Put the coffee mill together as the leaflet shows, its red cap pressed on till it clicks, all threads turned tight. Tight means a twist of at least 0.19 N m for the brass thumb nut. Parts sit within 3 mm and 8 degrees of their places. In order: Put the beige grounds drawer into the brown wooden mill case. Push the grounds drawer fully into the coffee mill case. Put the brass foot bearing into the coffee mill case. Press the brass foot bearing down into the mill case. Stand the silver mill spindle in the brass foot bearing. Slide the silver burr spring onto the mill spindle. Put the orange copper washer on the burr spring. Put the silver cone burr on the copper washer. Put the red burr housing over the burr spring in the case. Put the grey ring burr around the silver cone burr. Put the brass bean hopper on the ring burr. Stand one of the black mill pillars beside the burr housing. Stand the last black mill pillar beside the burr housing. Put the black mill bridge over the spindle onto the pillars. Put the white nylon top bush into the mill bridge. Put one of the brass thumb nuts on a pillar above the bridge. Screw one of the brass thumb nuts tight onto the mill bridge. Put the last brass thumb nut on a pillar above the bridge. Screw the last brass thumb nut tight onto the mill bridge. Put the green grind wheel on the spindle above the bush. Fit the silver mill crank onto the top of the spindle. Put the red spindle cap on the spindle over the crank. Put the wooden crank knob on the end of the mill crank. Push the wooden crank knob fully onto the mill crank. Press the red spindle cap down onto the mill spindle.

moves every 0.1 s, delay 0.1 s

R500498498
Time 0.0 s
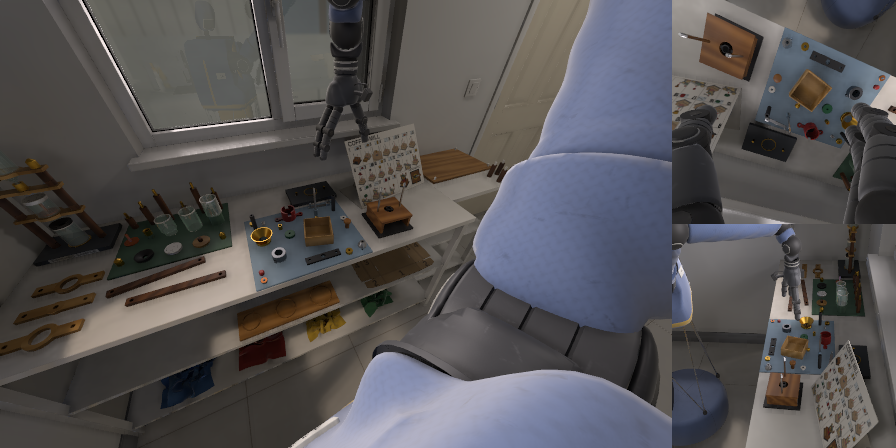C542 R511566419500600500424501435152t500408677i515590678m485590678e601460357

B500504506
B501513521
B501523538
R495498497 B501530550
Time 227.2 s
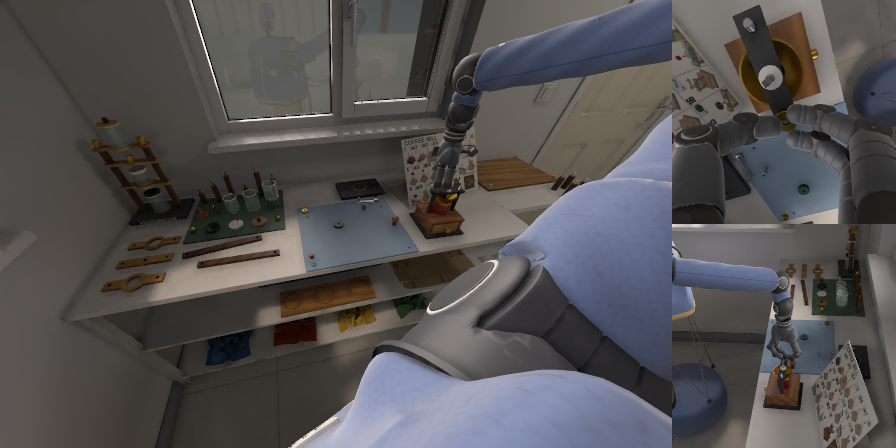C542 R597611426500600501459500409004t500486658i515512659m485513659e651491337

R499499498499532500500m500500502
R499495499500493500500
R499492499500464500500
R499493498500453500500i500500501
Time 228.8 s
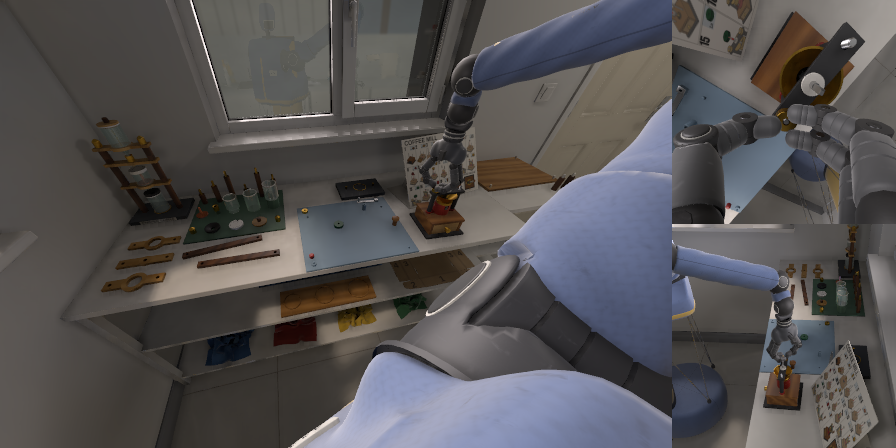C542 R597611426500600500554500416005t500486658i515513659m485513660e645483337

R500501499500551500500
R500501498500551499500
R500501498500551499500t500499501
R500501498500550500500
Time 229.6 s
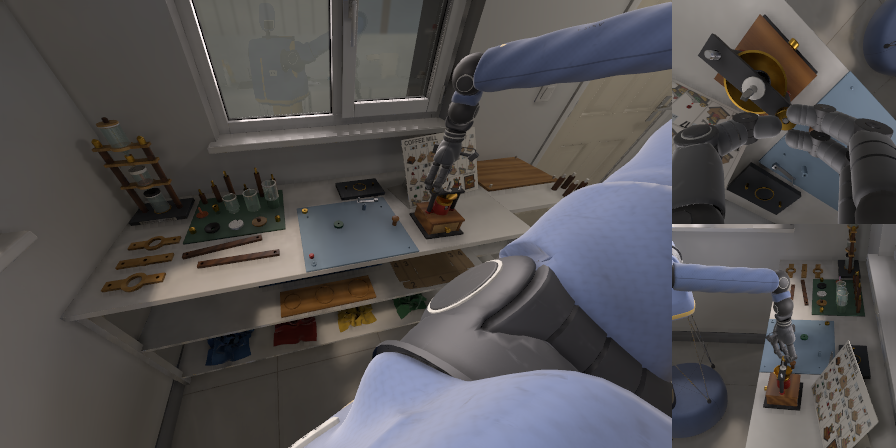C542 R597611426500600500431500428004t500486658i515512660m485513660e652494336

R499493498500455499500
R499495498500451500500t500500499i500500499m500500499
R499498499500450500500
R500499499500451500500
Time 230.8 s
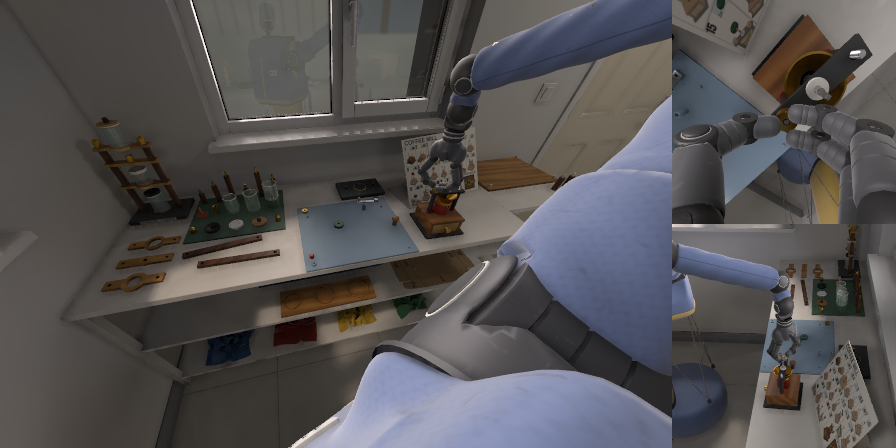C542 R597611426500600500572500431005t500486658i515513659m485513660e644481337

R500502499500551500500i500500501m500499501
R500502499500551500500
R500501499500551500500t500500501
R500501499500551499500i500501501
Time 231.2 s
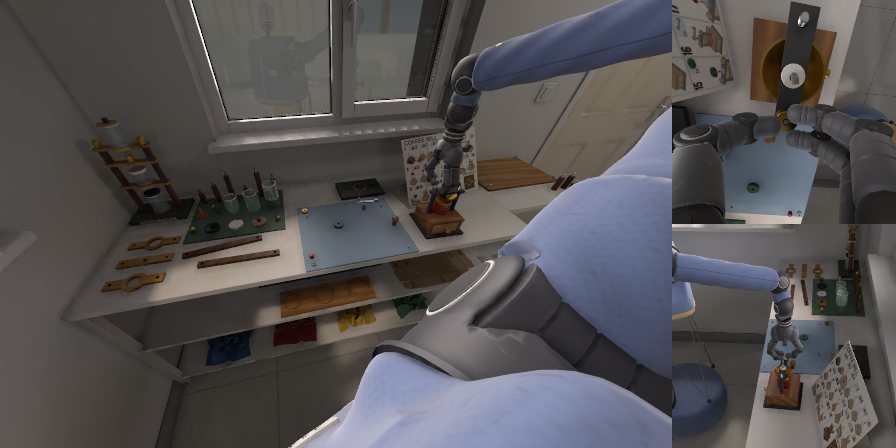C542 R597611426500600500517500401005t500486658i515512659m485513659e647486337

R500502499500551499500m500500501
R499502498500550500500t500499501
R499501498500548500500t500499502i500502502
R499498498500518500500
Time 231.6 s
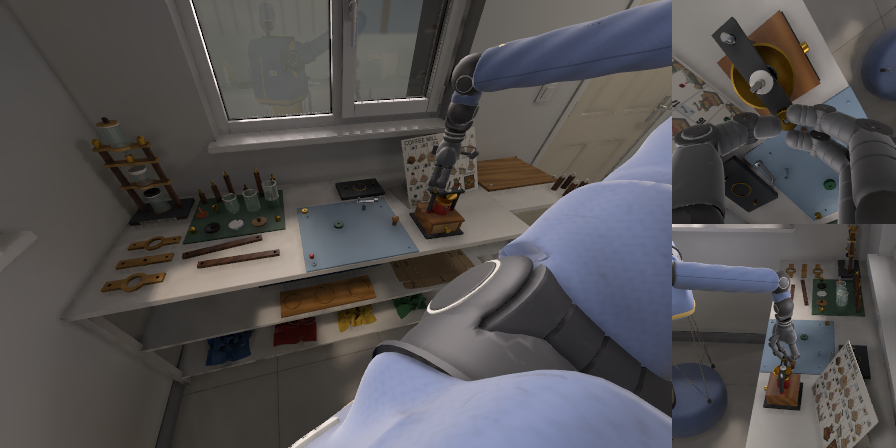C542 R597611426500600500438500421004t500486658i515512659m485512660e652494337

R499494498500479500500t500499502
R499492498500458500500i500502501
R499494498500452500500t500499500i500500499
R499498499500451500500t500500499
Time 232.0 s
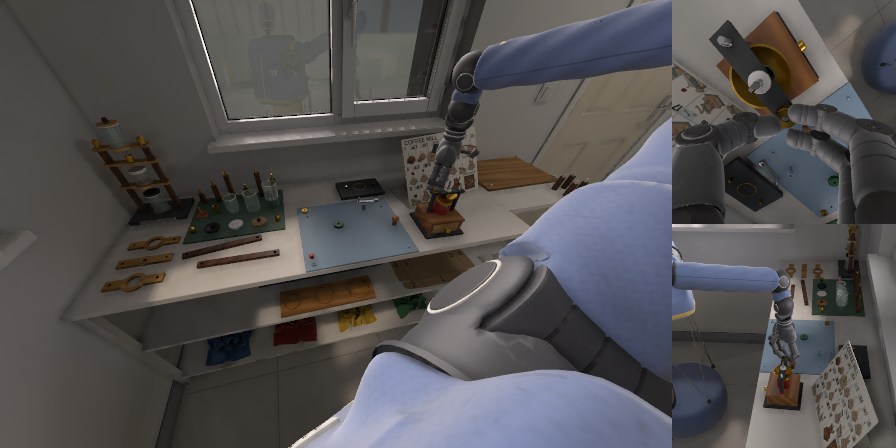C542 R597609426500600500465500406006t500485660i515514661m485513660e649489336

R500500499500450500500
R500499499500450500500
R499498498501451500500
R499498498501451501500
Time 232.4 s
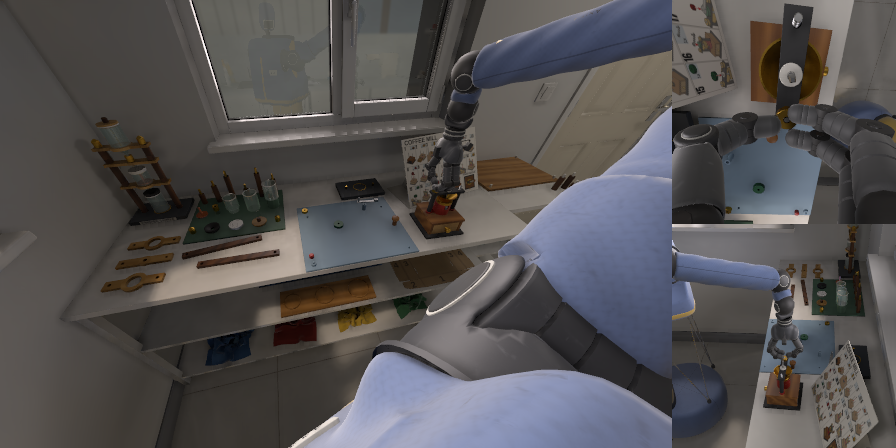C542 R596610426501600499538499407005t500485659i515513660m485513660e645482336

R500498498500455501500
R500503498500473500500
R500506499500495500500
R500505499500522500500
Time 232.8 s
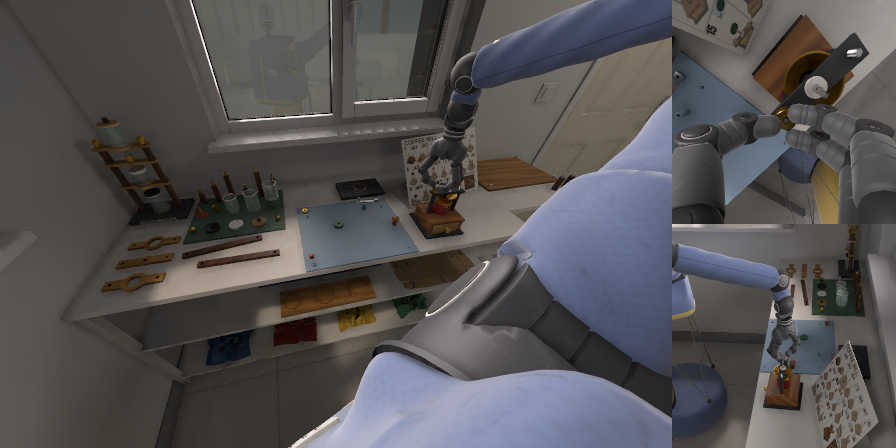C542 R596611426501600500578499438005t500485659i515513660m485513660e642479337

R501502499500541500500
R500502499500549500500
R500502499500551500500
R500502499500551499500i500500501m500501501
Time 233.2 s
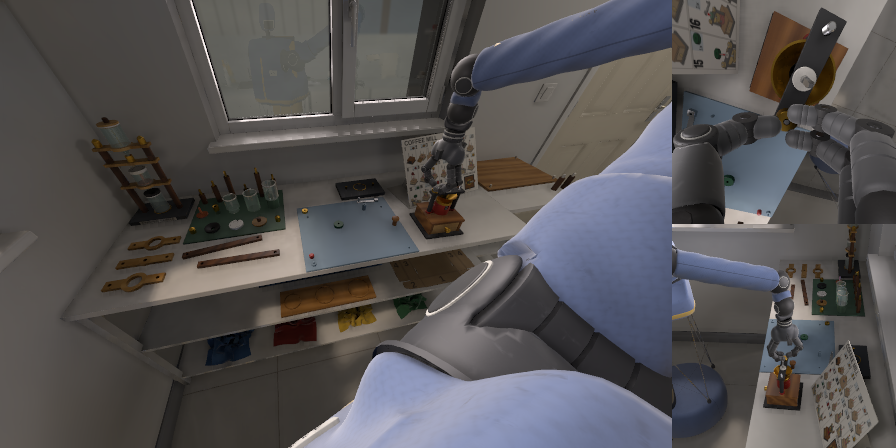C542 R597611426500600500532500405005t500486658i515513659m485513660e647486337

R500502498500551499500
R499502498500551500500
R500502498500551500500i500501501
R500502498500552500500
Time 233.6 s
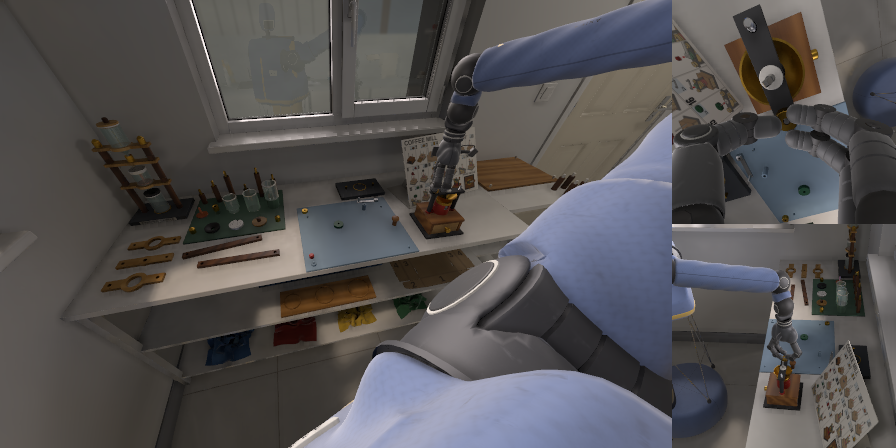C542 R597611426500600500468500405004t500486658i515512659m485513659e650491337

R500502498500540499500t500499502i500502502
R499502498500520499500
Ri500503502
hold
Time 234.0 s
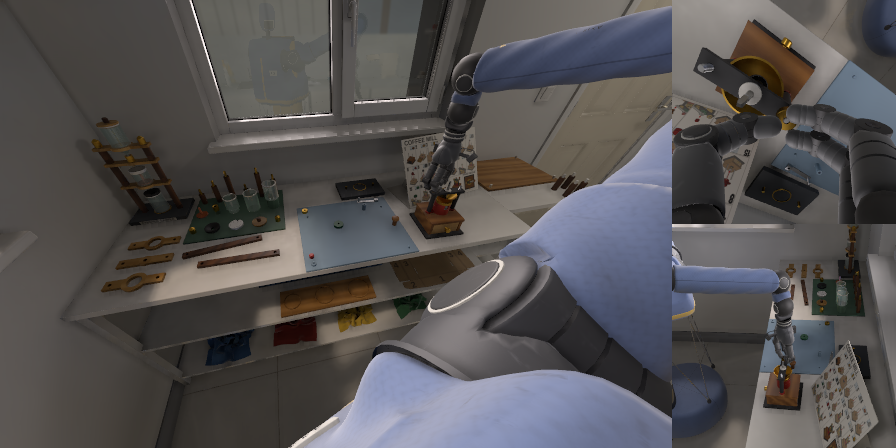C542 R597611426501600500423501436004t500486658i515512660m485513660e652495337

Rt500499502
R499499498500490501500m500502502
R499495499499471501500i500504502
R498493499500457500500
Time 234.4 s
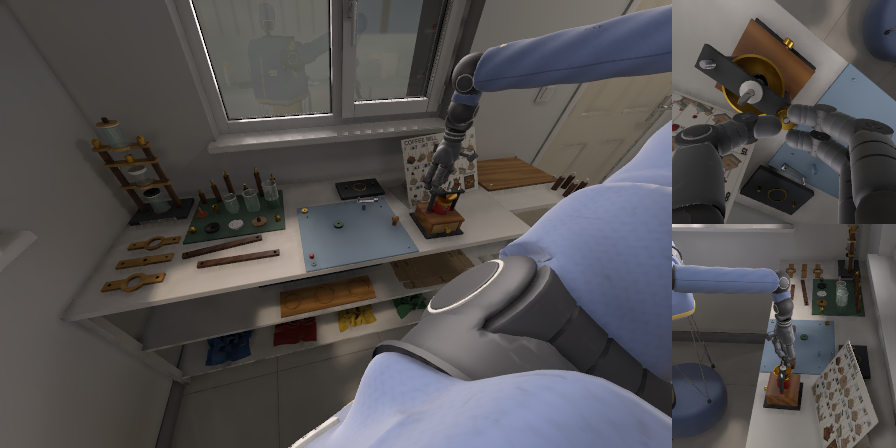C542 R597610426500600500437500422006t500485659i515514661m485514661e651494337

R498494498500452500500i500500499m500500499
R499496498500451500500t500500499i500498499m500499499
R500499499500450500500
R500499499501450501500
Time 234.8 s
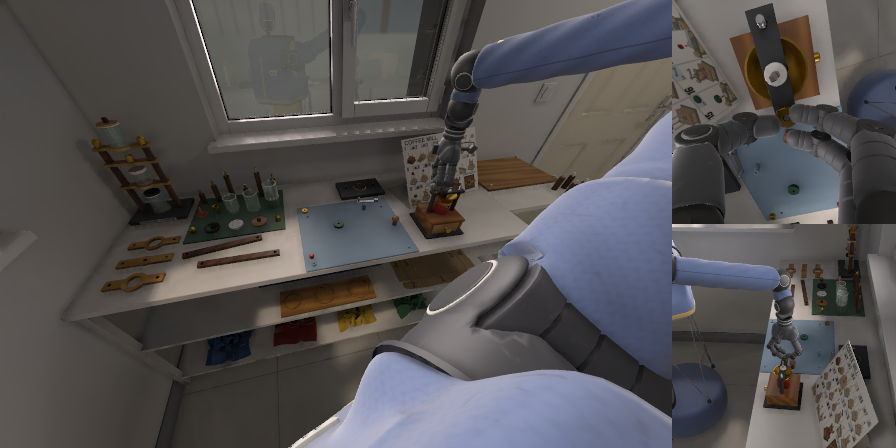C542 R596610426501600499504499400006t500485659i515514660m485514660e648487337

R499498498501450501500
R499498498500451500500
R500499498500451500500
R500502499500467501500
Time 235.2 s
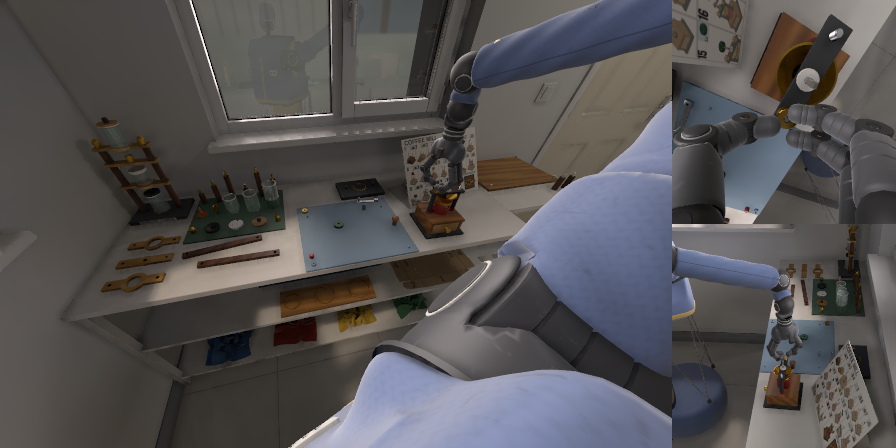C542 R596610426501600499571499430006t500485659i515513660m485513660e643480336

R500505498
R500505499501514500500
R500502499501536500500
R500502499500548500500
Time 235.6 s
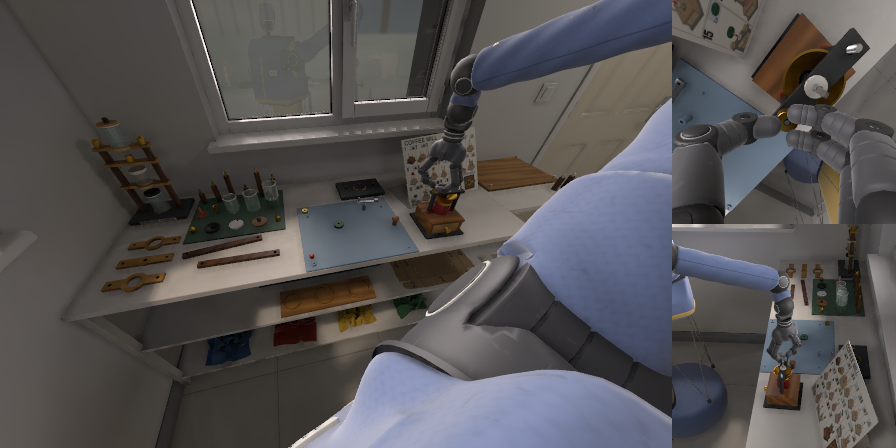C542 R596611426500600500561500421005t500486658i515512660m485513660e645482337

R501502499500551500500
R500502499500552499500t500500501i500501501
R500502498499551500500
R500502498500551500500i500502501
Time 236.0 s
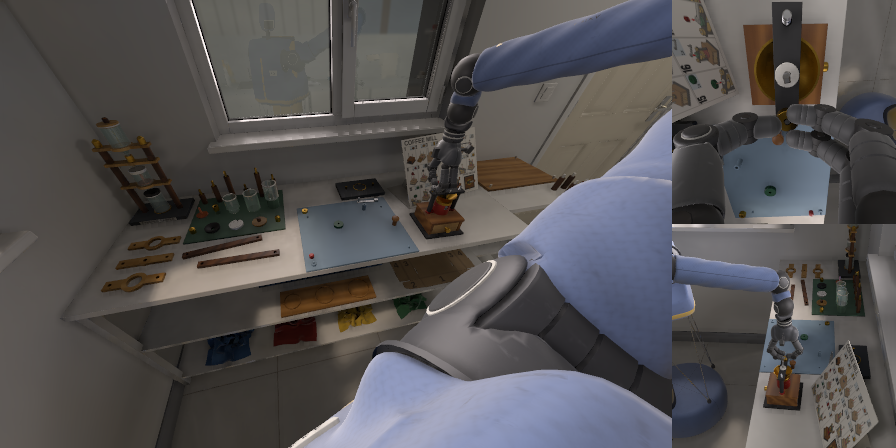C542 R597611427500600500490500400004t500486658i515512659m485513660e649489337

R500502498500550499500
R499502498500550500500m500500501
R499501498499538500500
R499497498499503500500i500502502
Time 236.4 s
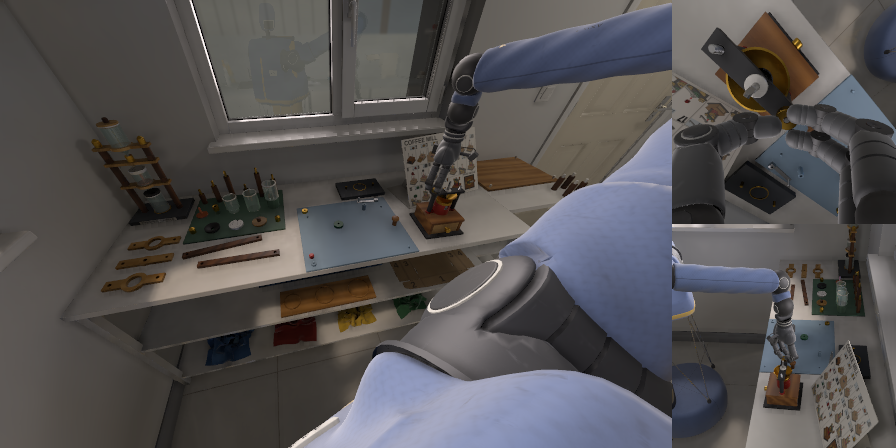C542 R597611427500600501434500425004t500486658i515512659m485513660e652494337

R499493498500470500500t500499502m500500501
R499492498500454500500t500499501
R499495498500450500500i500500499
R499499499501451500500t500500499i500499499m500500499
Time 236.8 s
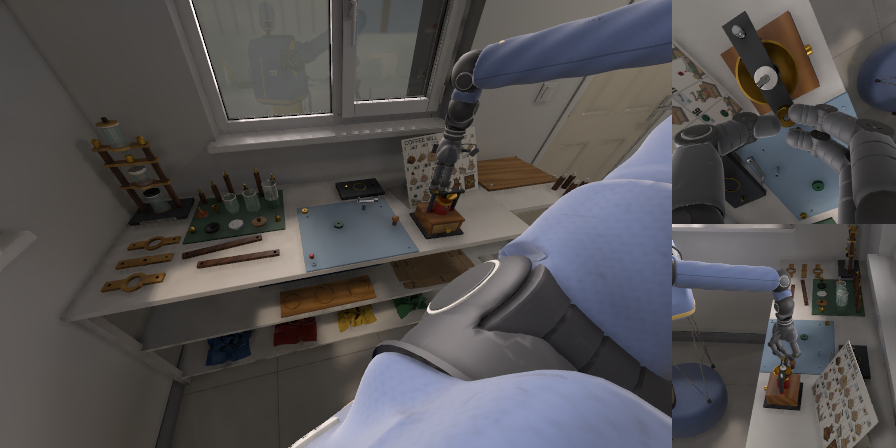C542 R597609426500600500481500402006t500485659i515514661m485513661e649489337

R499500498501450500500
R500498498500450500500
R499498499500451501500
R499498499500451501500
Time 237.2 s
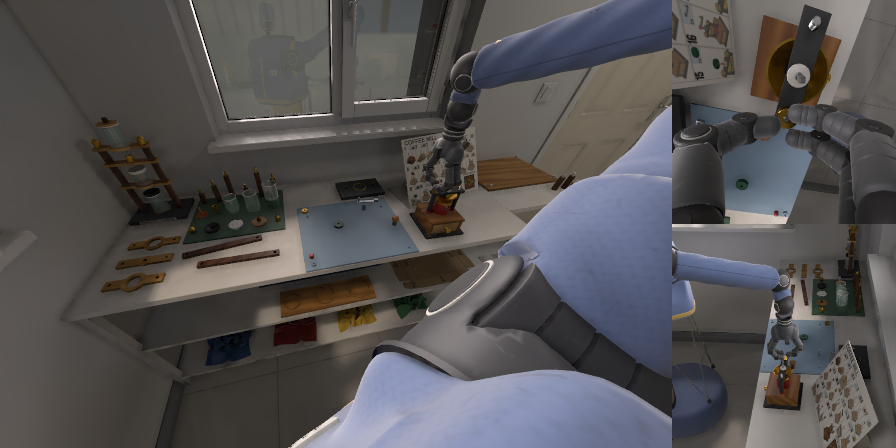C542 R596610426500600500552500415005t500485659i515513660m485513660e645482336

R500500498500461500500
R500505498500481500500
R500506499501506500500
R501503499501531500500
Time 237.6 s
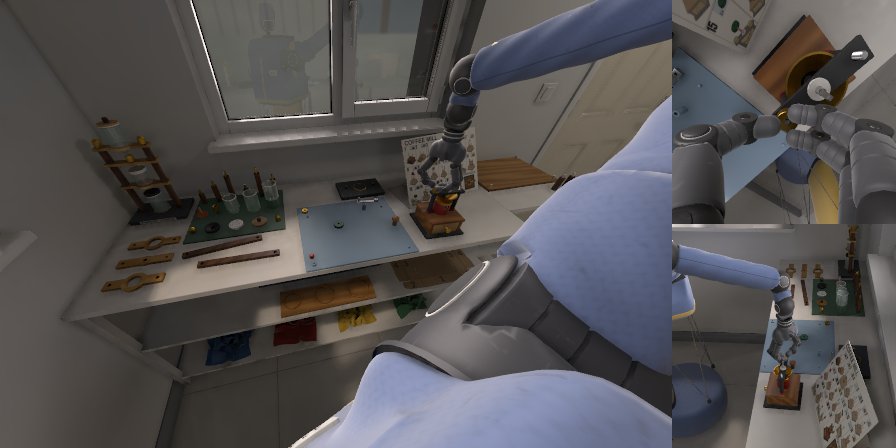C542 R596611426501600500575499434005t500486658i515513659m485513659e643480337

R501502499500546500500t500500501
R501502499500550500500m500500501
R500502499500551500500
R500502498500552500500i500502501
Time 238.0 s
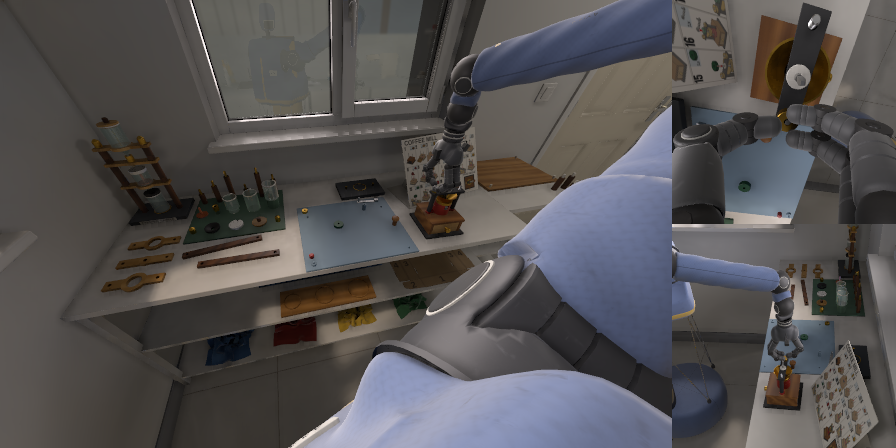C542 R597611427500600500515500401004t500486658i515512659m485513659e648487337

R500502498500551500500t500499502
R500502498500550500500i500502502m500500502
R499502498500551500500
R499501498499547499500t500498502i500502502
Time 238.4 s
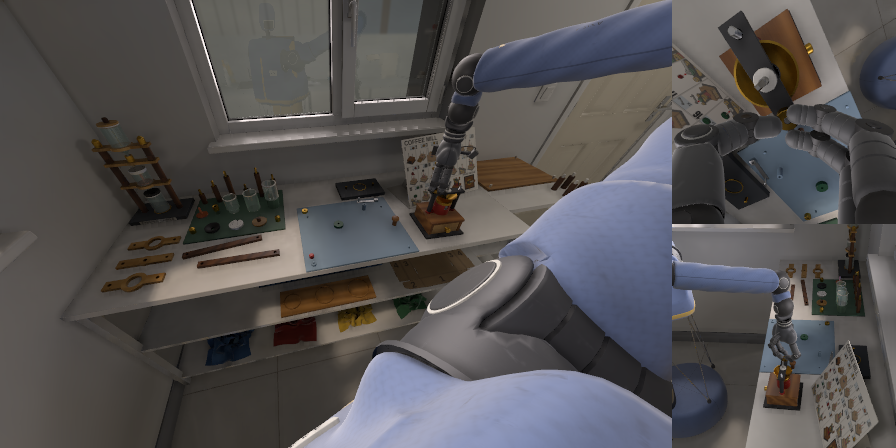C542 R597611427500600501444500417004t500486658i515512660m485512660e652494337

R499498498499515500500i500503502
R499495498500477500500m500501501
R499493498500457500500
R498495498500452500500t500500499i500499499m500501499
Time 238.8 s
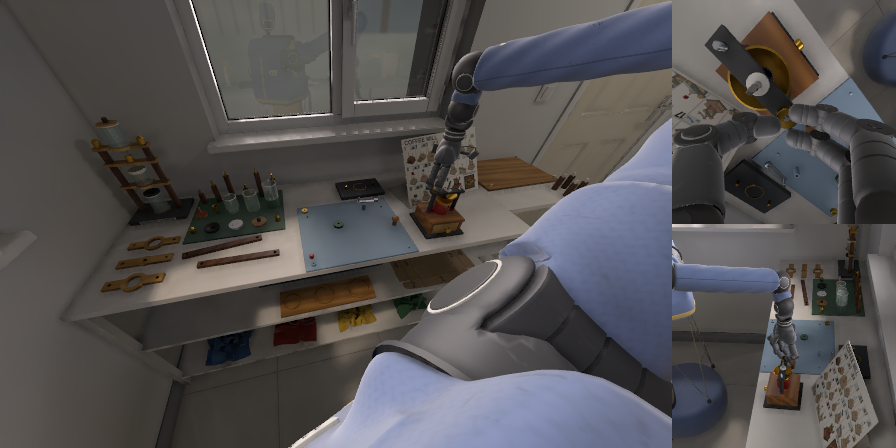C542 R597610426500600500458500409007t500485660i515515661m485513661e650492337

R499497499500451500500m500500499
R500499499500451500500t500501499
R500499499501450501500
R499498498501449501500
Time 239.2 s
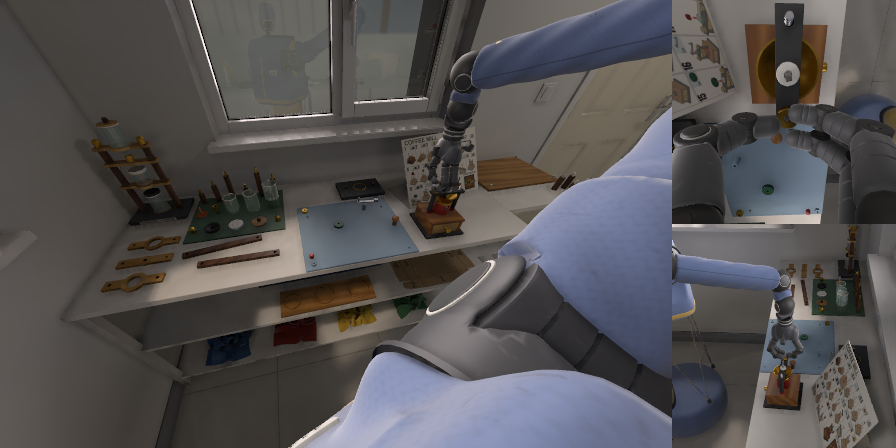C542 R596610426500600500530500405005t500485659i515514660m485513660e647485336

R499498498500450500500
R499499498500457500500
R499504499500475500500
R501506499501499500500
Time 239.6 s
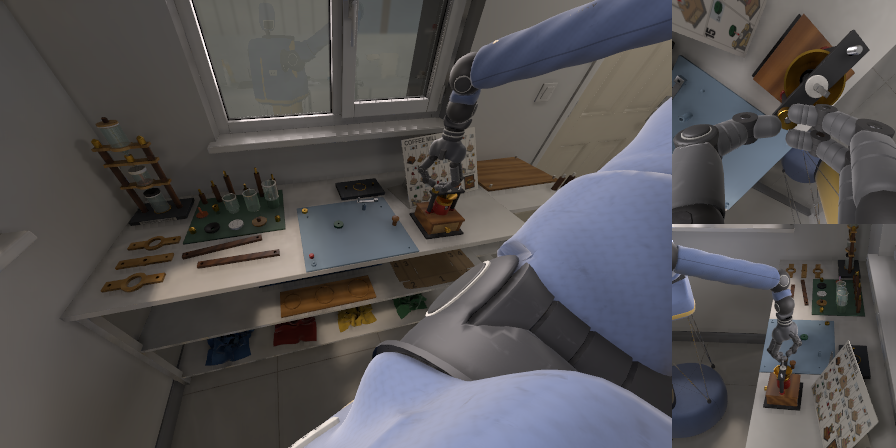C542 R596610426501600500577499436005t500486659i515513660m485513660e643480337

R501504499501524500500
R501502499500542500500
R501502499500549500500
R500502499500551500500t500499501
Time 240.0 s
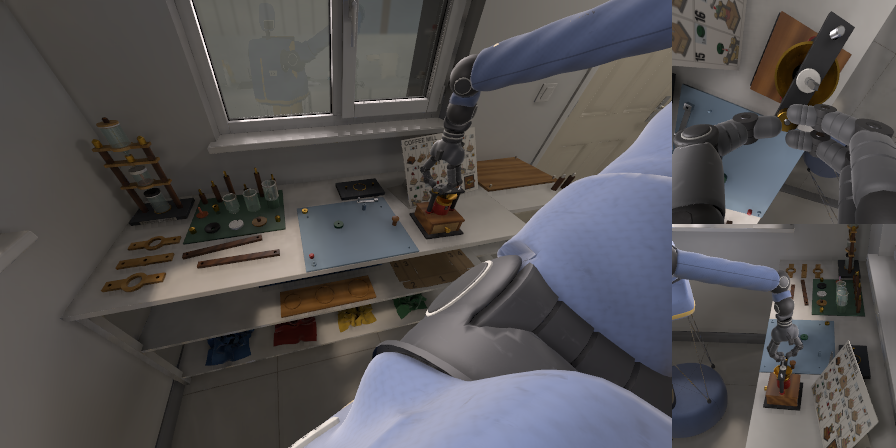C542 R597611427500600500539500408004t500486658i515512659m485513659e646485337

R500502499500552500500
R500502498500551500500t500499502i500501502m500501502
R499502498500551500500i500502502
R499502498500551500500t500498502
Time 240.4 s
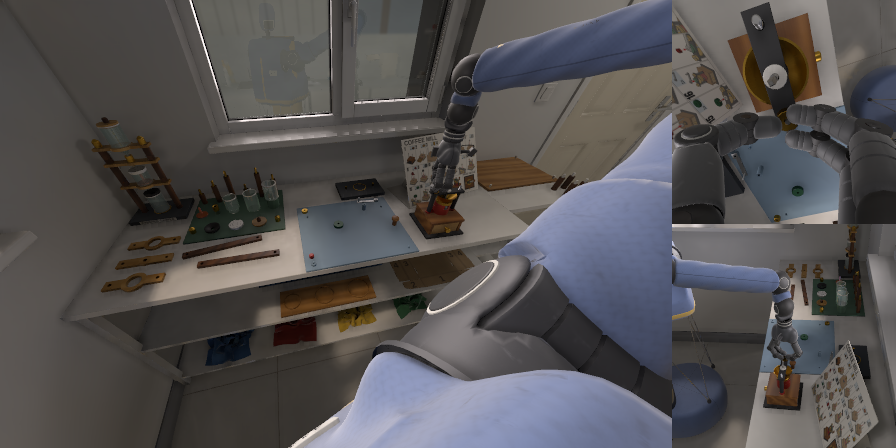C542 R597611427500600500466500406004t500486658i515512659m485513660e651492337

R499502498500551500500
R499500498499525500500i500503502
R498496499499486499500
R498493499500461499500t500499502
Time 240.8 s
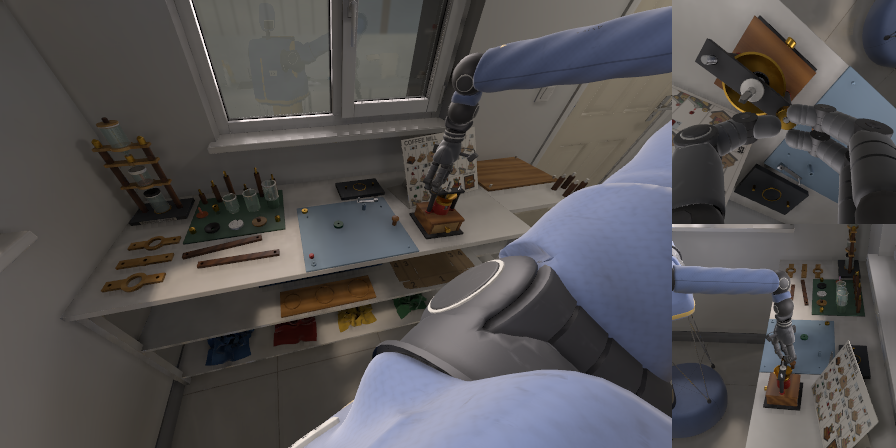C542 R597611426500600500433500426005t500485659i515513660m485513660e652495337

R498494498500452500500i500501500
R499496498500450501500t500501499i500499499m500500499
R500499499500450501500
R500499499500450500500
